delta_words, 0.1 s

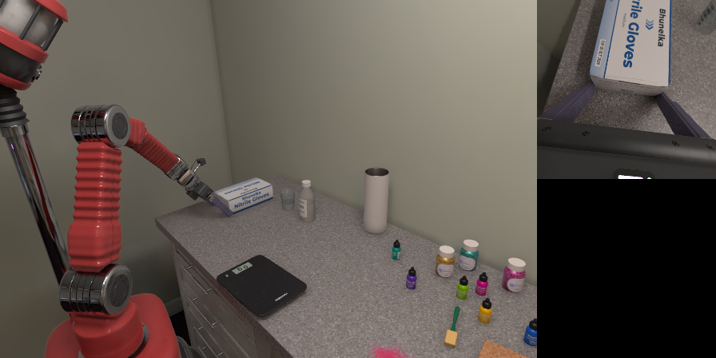R -241 652 1315, 47 81 35, 60 0 -80, 120. Camera 1578, -3 38 92, 100 8 0

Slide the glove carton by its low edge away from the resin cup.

R left 6 down 1 near 5 tipaway 0 close 7
